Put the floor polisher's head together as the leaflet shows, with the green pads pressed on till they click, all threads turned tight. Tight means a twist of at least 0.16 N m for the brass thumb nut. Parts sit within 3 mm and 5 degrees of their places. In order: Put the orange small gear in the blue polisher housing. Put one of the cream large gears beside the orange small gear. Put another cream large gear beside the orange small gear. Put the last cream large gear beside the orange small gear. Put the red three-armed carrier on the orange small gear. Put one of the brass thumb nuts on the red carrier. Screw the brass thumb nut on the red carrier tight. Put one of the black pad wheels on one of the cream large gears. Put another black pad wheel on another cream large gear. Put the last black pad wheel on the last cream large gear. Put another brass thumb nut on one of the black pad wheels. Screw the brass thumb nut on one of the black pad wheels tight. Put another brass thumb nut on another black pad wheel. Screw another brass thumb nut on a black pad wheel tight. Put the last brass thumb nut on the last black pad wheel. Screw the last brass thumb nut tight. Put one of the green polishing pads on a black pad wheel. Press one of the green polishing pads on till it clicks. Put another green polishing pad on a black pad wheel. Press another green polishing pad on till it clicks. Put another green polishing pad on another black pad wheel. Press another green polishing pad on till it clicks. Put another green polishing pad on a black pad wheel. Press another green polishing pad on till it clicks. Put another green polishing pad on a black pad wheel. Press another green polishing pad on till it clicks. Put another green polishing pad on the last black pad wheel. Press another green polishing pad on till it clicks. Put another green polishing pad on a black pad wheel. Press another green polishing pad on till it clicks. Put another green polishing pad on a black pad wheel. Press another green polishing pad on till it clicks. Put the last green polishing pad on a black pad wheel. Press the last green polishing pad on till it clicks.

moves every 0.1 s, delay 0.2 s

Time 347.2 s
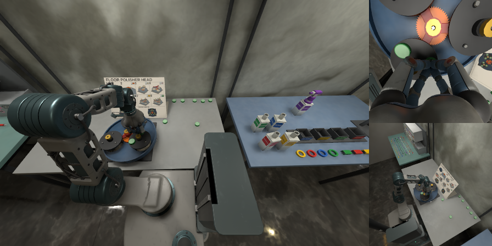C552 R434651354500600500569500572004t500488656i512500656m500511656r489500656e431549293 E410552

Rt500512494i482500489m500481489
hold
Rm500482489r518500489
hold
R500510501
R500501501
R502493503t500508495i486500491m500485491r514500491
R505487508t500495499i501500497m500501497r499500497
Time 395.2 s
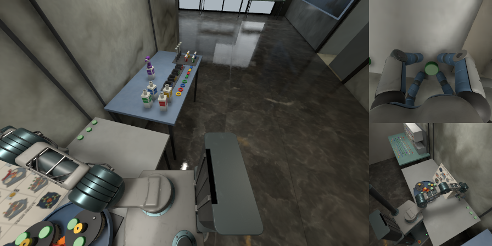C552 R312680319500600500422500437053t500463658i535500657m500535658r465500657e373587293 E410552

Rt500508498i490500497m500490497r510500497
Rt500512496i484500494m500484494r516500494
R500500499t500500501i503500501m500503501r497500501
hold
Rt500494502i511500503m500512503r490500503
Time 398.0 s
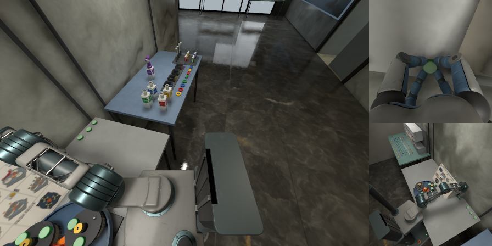C552 R310680318500600500422500437030t500475656i524500657m500524657r475500657e372589293 E410552

R514470506500503501500
R526467509500505500500
R536466509500506500500
R542468506500506499500
R546471500500507499500
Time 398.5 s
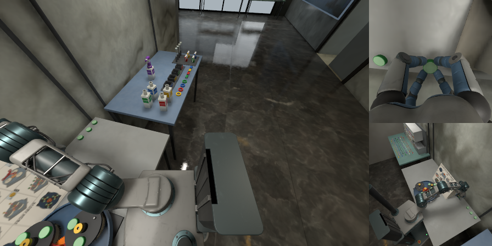C552 R320665322499600500418499443030t500475656i524500657m500524657r475500657e381574292 E410552

R547474492500507499500
R546477482500507499500
R544480474500506499500e535475468
R541483467499506499500
R539486462499507499500
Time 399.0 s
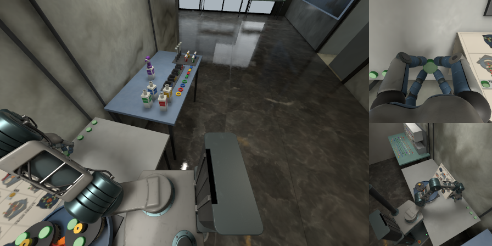C552 R344652316499600500412499453030t500475656i524500657m500524657r475500657e400556280 E410552

R535489459500507499500
R532492456500506499500
R529493453500506498500
R528494452499507499500
R526496451499507499500
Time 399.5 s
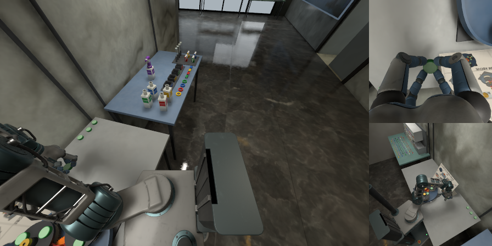C552 R362646294499600501407499464030t500475656i524500657m500524657r475500657e418548261 E410552

R524497450500506499500
R523497450500506499500
R522497450500507499500
R521498450499507499500
R520499449499506500500
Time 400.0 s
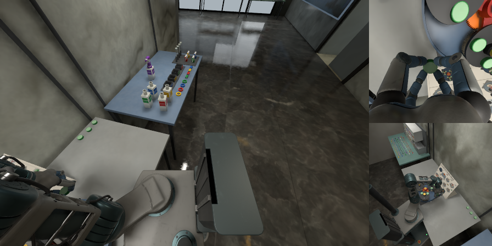C552 R375645267499600501403500476030t500475656i524500657m500524657r475500657e435546245 E410552

R520500449500506500500
R520500449500506499500
R519501448499506499500
R519501449499506500500
R519501449499507500500
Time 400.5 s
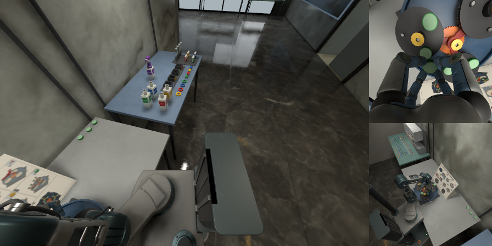C552 R385645239500600501401500488030t500475656i524500657m500524657r475500657e449546237 E410552

R518502449499507500500
R516504452500506500500e507499487
R515504457500505500500t500513494i478499489r522499489
R512506467499504500500
R507506479499503500500i478499489r522499489
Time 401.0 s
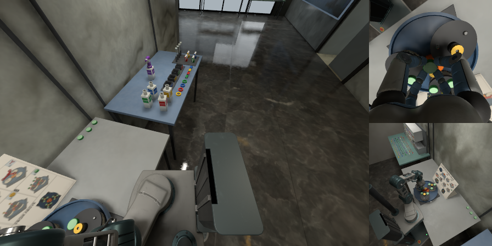C552 R394646214500600501400500499030t500475656i524500657m500524657r475500657e455546231 E410552

R503504490i478499489m500479489r522499489
Ri478499489r522499489
R500500500i478499489r522499489
Ri478499489r522499489
Ri478499489r522499489
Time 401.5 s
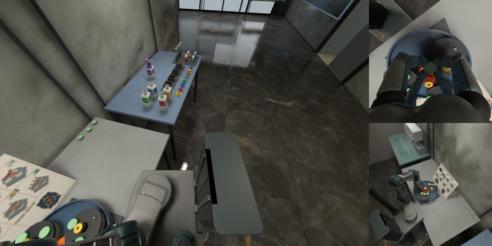C552 R396648207500600500400500502029t500475656i524500657m500524657r475500657e454546229 E410552

Ri478499489r522499489
Ri478498489r522498489
Ri478498489r522498489
Ri478498489r522498489
Ri478498489r522498489
R500501500i478498489r522498489
R500506500i478498489r522498489
R500511500i478498489r522498489
R499512500i478498489r522498489
R499510500i478498489r522498489
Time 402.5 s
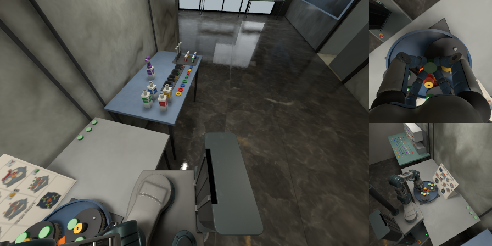C552 R396650207500600500400500502029t500475656i524500657m500524657r475500657e453546229 E410552

R500507500i478498489r522498489
R500504500i478498489r522498489
Ri478498489r522498489
Ri478498489r522498489
Ri478498489r522498489
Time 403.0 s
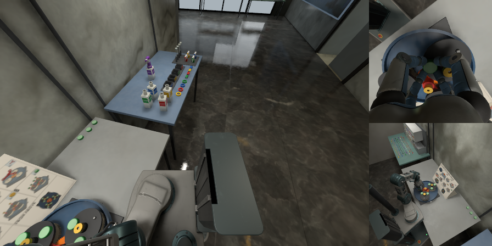C552 R396654207500600500400500502029t500475656i524500657m500524657r475500657e451546228 E410552

Ri478498489r522498489
Rt500510496i483498492m500484492r517498492
R500501500t500503499i494499498m500494498r506499498
Rt500499500i501500500m500501500r499500500
Rt500497500i503500500m500503500r497500500
Rt500495500i505500500m500505500r495500500
R500496501t500494500i507500500m500506500r494500500
R500492501t500502501i499500500m500499501r502500500
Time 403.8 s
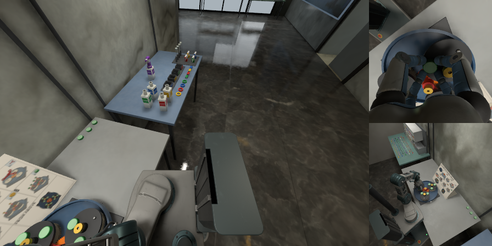C552 R396654207500600500400500502036t500472657i527500657m500527657r472500657e450546228 E410552

R501490501t500506499i490500497m500491498r510500497
R501490500t500503500i496500500m500496500r504500500
Rt500503499i496500499m500495499r504500499
R500498500t500507497i490500496m500489495r510500496
Rt500501500i498500500m500498500r502500500
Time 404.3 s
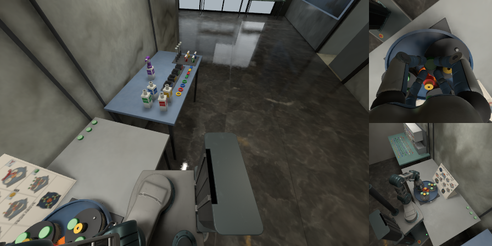C552 R396650207499600500400499502031t500474657i524500656m500524657r475500656e453546229 E410552

Rt500503499i493500498m500494498r506500498
Rt500505502i496500503m500497503r503500503
Rt500508502i493500503m500494503r507500503
Rt500508501i500500502m500498502
Rt500504501i497500501m500497501
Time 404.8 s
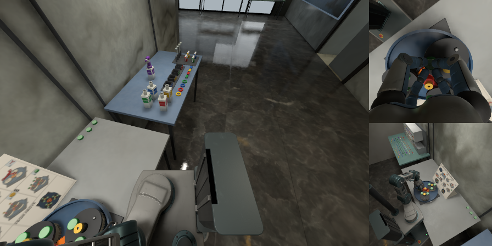C552 R396650207500600500400500502015t500482657i516500657m500516657r483500657e453546229 E410552

Rt500502499i495500498m500496498r504500498
Rt500507496i485500493m500487493r512500493
Rt500503499i496500498m500496498r505500498
R500502500t500507497i491500495m500490495r511500495
R500505500t500501500i499500499m500498499r503500499
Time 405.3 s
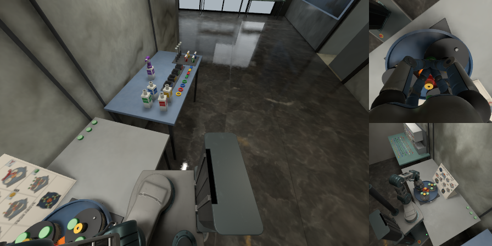C552 R396650207500600500400500502005t500488656i510500656m500511656r489500656e453546229 E410552

R500508500
R499510500m500498499
R500512500t500503499i496500498m500495498r505500498
R500515500t500507497i490500495m500489495r511500494
R499516500t500512494i483500490m500482490r518500489
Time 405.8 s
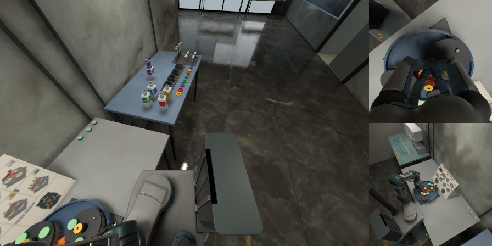C552 R396652207499600500400499502005t500488656i511500656m500512656r490500656e451546228 E410552

Rt500512493i482500489m500481489r520500488
R500516500m500481489
Rt500512494i483500489
hold
R500510500
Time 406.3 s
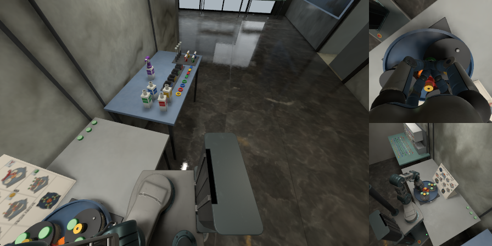C552 R395652207498600499400498502002t500489655i509500655m500510655r491500655e451546228 E410552

R500500500
R499489503t500508495i487500491m500485491r515500490
R496479510500499499500t500496499i502500498m500500497r499500497
R490478523500497500500t500481501i519500502m500518501r481500501
R483484536500496500500t500477502i524500503m500523502r475500502
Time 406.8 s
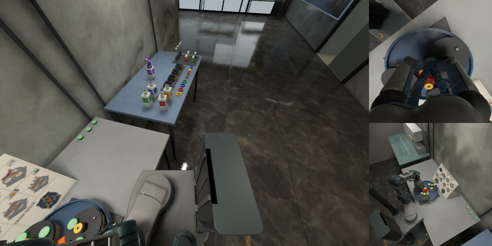C552 R396647209500600500400500502004t500488655i510500655m500511655r490500655e454546230 E410552

R479491545500496500500i521500503
R477495551500495500500
R476498552500495500500m500505501
R476500551501495500500
R476502551501495500500
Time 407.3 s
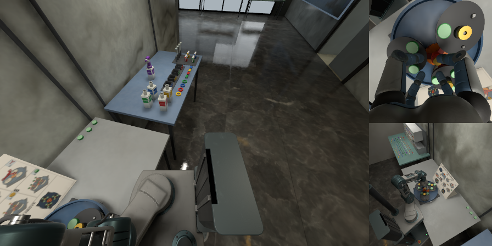C552 R385642233500600499400500493049t500465657i534500657m500533657r466500657e450546236 E410552

R476503552500495500500e471500511
R476503553500496500500
R477503552501496500500
R476504552501495501500
R476504552501495501500
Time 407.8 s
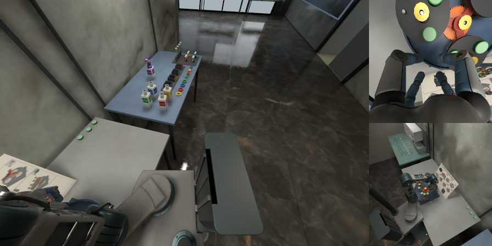C552 R373644261500600499401500484050t500465657i534500657m500534658r465500657e434546244 E410552

R477504551500496500500
R477505551500496500500
R477505552501495501500
R477504552501495501500
R477504551500496500500
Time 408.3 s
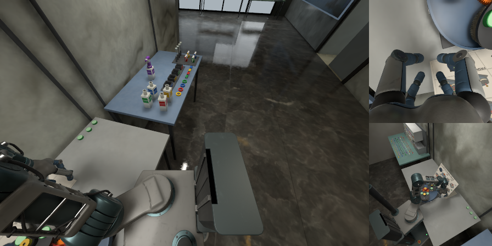C552 R360646288500600500403500475050t500465657i534500657m500534658r465500657e417548259 E410552

R476506551500496500500
R474508550500495501500
R472510549501495501500
R471512548501495501500
R471514547500495501500
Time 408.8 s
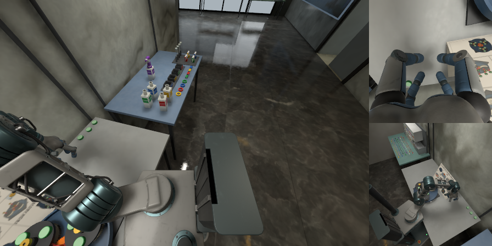C552 R347649316501600500406500467050t500465657i534500657m500534658r465500657e402555280 E410552

R472514547500496501500
R472514547501496501500
R472514547501495501500
R472516547500495501500
R473519545500496501500
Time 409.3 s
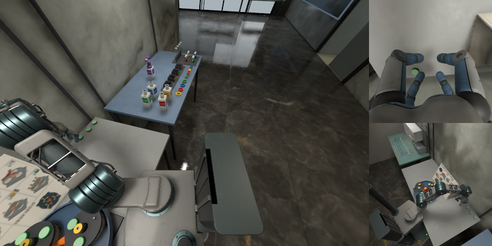C552 R332657341501600500409501459050t500465657i534500657m500534658r465500657e388570301 E410552

R475522541501496501500
R481522531501496501500
R488520519
R493514508500498501500
R496506502
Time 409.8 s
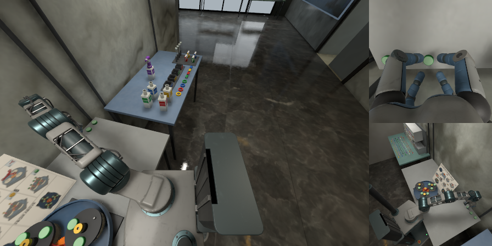C552 R322668360501600500412501452050t500465657i534500657m500534658r465500657e380593319 E410552

hold
hold
R500500500
hold
hold
hold
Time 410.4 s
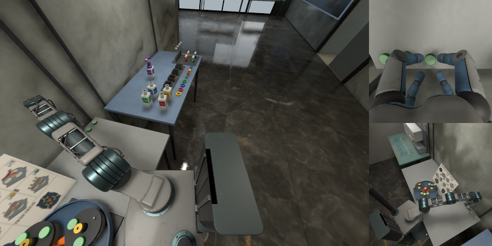C552 R321669361500600500413500451050t500465657i534500657m500534658r465500657e380595320 E410552

R500509500
R500518500
R500522500
R500520500
R500515500
R500509500
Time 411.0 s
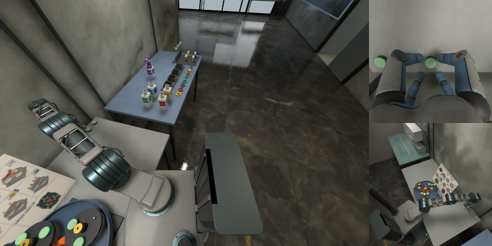C552 R321676361500600500413500451050t500465657i534500657m500534658r465500657e379599321 E410552

R500504500
hold
hold
Rt500504500i495500500m500495500r504500500
hold
Rt500504500i495500500m500495500r504500500
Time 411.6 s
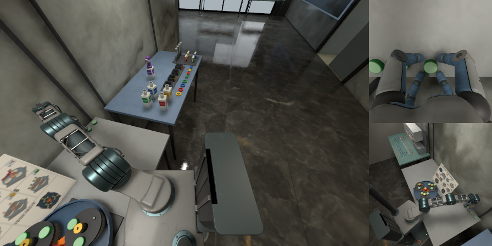C552 R321680361500600500413500451049t500466657i534500657m500534658r466500657e379600321 E410552

Rt500504500i495500500m500495500r504500500
Rt500504500i495500500m500495500r504500500
Rt500504500i495500500m500495500r504500500
Rt500504500i495500500m500495500r504500500
Rt500504500i498500500m500495500r504500500
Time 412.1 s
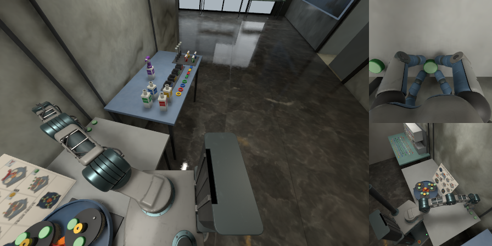C552 R321680361500600500413500451034t500473657i526500658m500527658r472500657e379600321 E410552

Rt500502499i495500498m500495498r504500498
Rt500507497i487500494m500487494r512500495
Rt500512494i478500489m500479489r520500490
Rt500514493i477500488m500478488r522500489
Ri479500489m500479489
Rt500513494
hold
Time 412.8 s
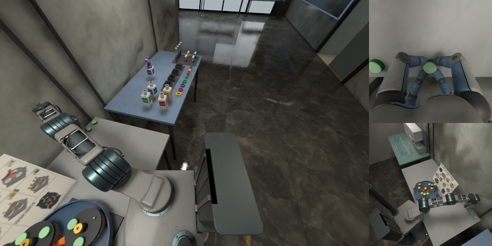C552 R321680361500600500413500451030t500475656i523500657m500524657r474500657e379600321 E410552

hold
R500490498
R502479495
R508470486500498500500e506467481
R516468475500496500500
R522469464500495500500
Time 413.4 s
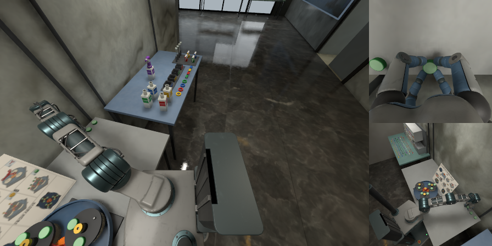C552 R321674359500600500413500451030t500475656i523500657m500524657r474500657e380592317 E410552

R527473459500496500500
R530476457500496499500
R531478456500496499500
R530481455500496499500
R529483454500496499500
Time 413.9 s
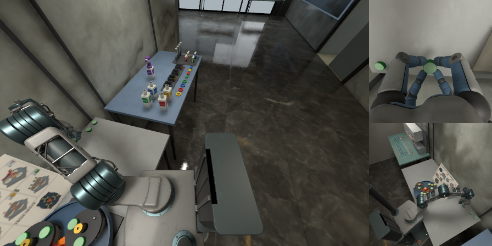C552 R334660339499600500417499444030t500475656i523500657m500524657r474500657e390567297 E410552

R527485452499495499500
R526487451499495499500
R524489450500496499500
R522490449500496499500
R521491448499496499500
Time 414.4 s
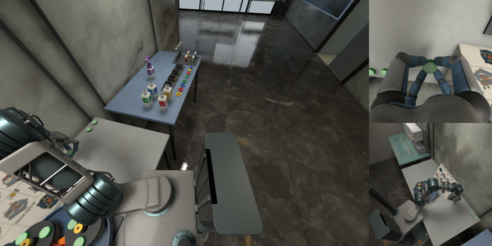C552 R349652314499600500422499438030t500475656i523500657m500524657r474500657e405553277 E410552

R521492448499496499500
R520492448500495499500
R520493447500495499500e527495465
R519493447499496499500
R519493447499496499500
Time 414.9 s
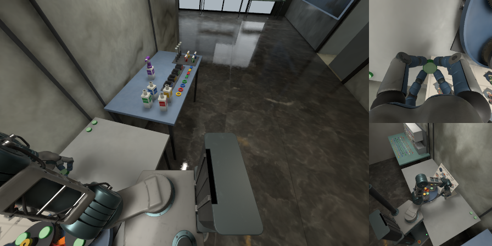C552 R360647286499600501427500432030t500475656i523500657m500524657r474500657e419548258 E410552

R518494448500496500500
R518494447500495500500
R518494447500495499500
R518495447500496499500
R518496447499496499500
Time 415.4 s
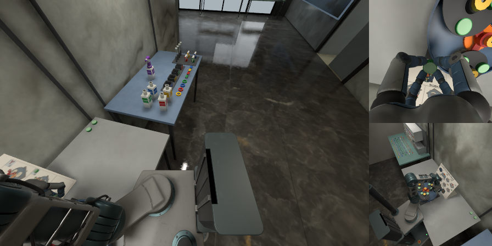C552 R369644258499600500433500426030t500475656i523500657m500524657r474500657e434546244 E410552

R518496447499495500500
R517496447499496500500
R517497447500496500500
R517498447500496500500
R517499446499495500500e508500484
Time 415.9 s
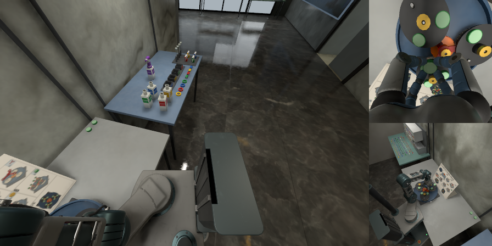C552 R379641229499600500438500421030t500475656i523500657m500524657r474500657e444546236 E410552

R517500446499495499500
R517503447499496499500
R516507451500496500500
R514510457500496500500
R510513469499497500500
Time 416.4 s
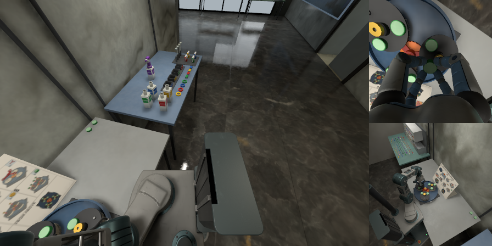C552 R387642201500600500445500417030t500475656i523500657m500524657r474500657e446546228 E410552

R505515482499498500500i479499490m499479490r522499489
R502509494i479499490m499479490r522499489
R501503499i479499490m499479490r522499489
Ri479499489m499479489r522499489
Ri479499489m499479489r522499489
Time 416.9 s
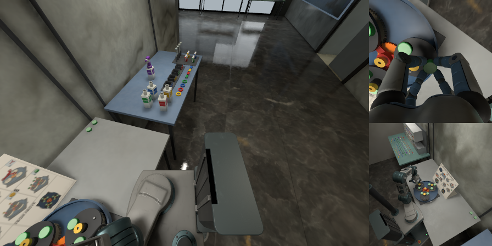C552 R391648189500600500448500415030t500475656i523500657m500524657r474500657e444547223 E410552

Ri479499489m499479489r522499489
Ri479499490m499479490r522499489
Ri479499490m499479490r522499489
Ri479499490m499479490r522499489
Ri479499490m499479490r522499489
Ri479499490m499479490r522499489
R500501500i479499489m498479489r522499489
R500506499i479499489m498479489r522499489
R500511499i479499490m498479490r522499489
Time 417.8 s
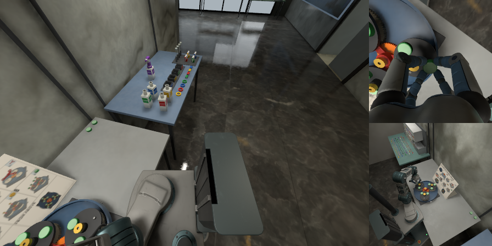C552 R391648189500600500448500415030t500475656i523500657m500524657r474500657e444547223 E410552

R500512499i479499490m498479490r522499489
R500509500i479499490m498479490r522499489
R500506500i479499490m498479490r522499489
R500504500i479499490m498479490r522499489
Ri479499489m498479489r522499489
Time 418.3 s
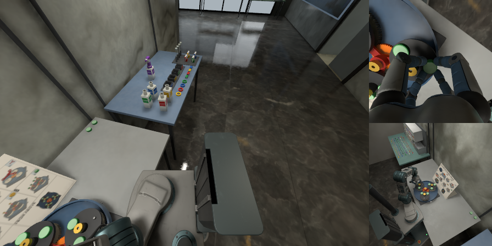C552 R391653189500600500448500415030t500475656i523500657m500524657r474500657e441548222 E410552

Ri479499489m498479489r522499489
Rt500512495i479499490m498479490r522499489
Ri479499490m498479490r522499489
Rt500509496i484499492m499484492r517499492
R500501500t500503499i495500498m500495498r506500498
Rt500499500i501500500m500501500r499500500
Rt500497500i503500500m500503500r497500500
Rt500496500i505500500m500505500r495500500
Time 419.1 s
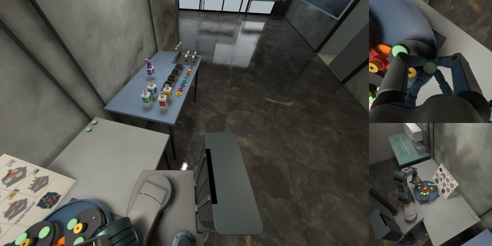C552 R391654189500600500448500415031t500474657i524500657m500525657r474500657e441548221 E410552

R500496501
R500492501t500503500i499500500m500498500r503500500
R500490501t500505499i491500497m500491497r509500497
R499490501t500503500i497500500m500497500r503500500
R499494501i497500499m500498499r502500499
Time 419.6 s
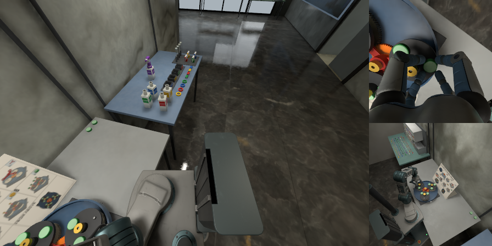C552 R391652189500600500448500415036t500472657i527500657m500528657r471500657e442548222 E410552

Rt500506498i491500497m500491497r509500497
Rt500501500i498500500m500499500r501500500
Rt500504499i493500498m500494498r506500498
Rt500506502i496500503m500496503r504500503
Rt500508502i494500503m500494503r506500503
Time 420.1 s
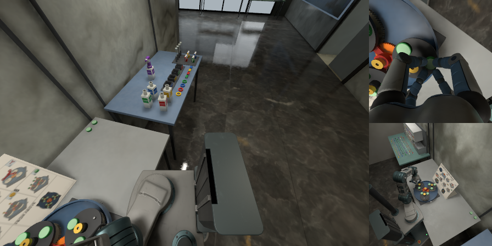C552 R391650189500600500448500415024t500477656i519500655m500520655r479500655e443547223 E410552

Rt500508501i500500502m500494502r507500502
Ri497500500m500496500r503500500
Ri496500499m500497499r503500499
Rt500507496i486500494m500489494r511500494
Rt500502499i497500498m500496498r503500498
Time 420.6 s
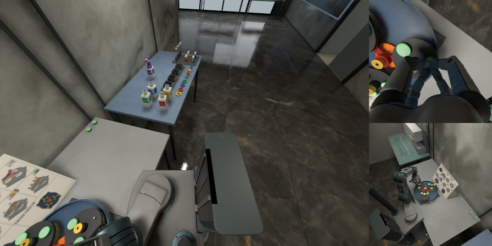C552 R391650189500600500448500415007t500487657i514500657m500513657r485500657e443547223 E410552

R500501500t500506497i491500495m500490495r510500495
R500505500t500501500i499500499m500498499r501500500
R500509500
R500510500
R500511501t500503499i495500498m500495498r505500498
